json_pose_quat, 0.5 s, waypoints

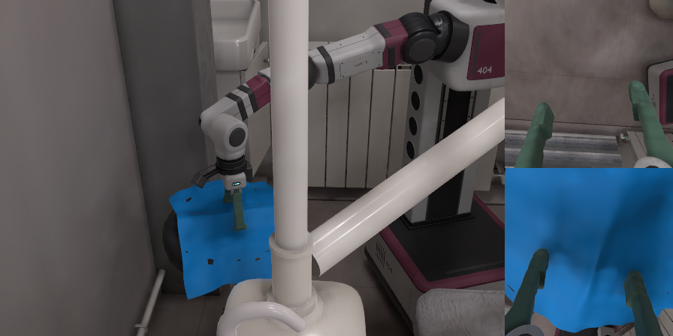R 183 -691 591, 0 0 -100, -100 -1 0, 100. L 411 569 704, 0 0 -100, 0 -100 0, 100. Camera 1366 -892 1446, -83 18 -52, 23 97 -4
{"right": {"position": [0.183, -0.691, 0.591], "rotation": [0.001, 0.712, -0.702, 0.001], "gripper": 0.100}, "left": {"position": [0.411, 0.569, 0.704], "rotation": [0.000, -1.000, 0.000, 0.000], "gripper": 0.100}}

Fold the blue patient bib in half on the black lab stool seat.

{"right": {"position": [0.189, -0.688, 0.572], "rotation": [0.001, 0.696, -0.718, 0.000]}}
